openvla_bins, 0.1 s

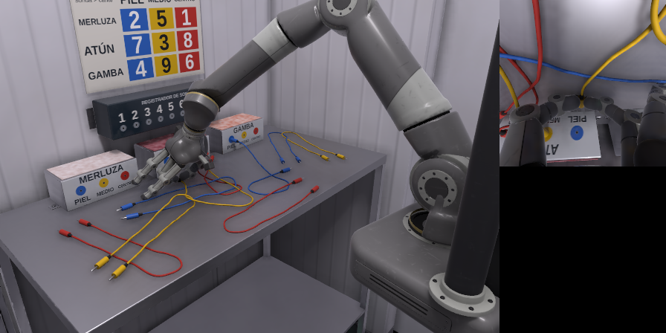R -208 39 1131, -34 72 61, -73 22 -65, 5, tips 0 -17 157, 30 122 160, 0 11 158, -30 117 163. Base. Camera 475, -2 -92 -39

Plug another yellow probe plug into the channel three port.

128 128 128 128 128 128 0 128 129 128 128 126 129 128 127 128 128 126 129 128 128 128
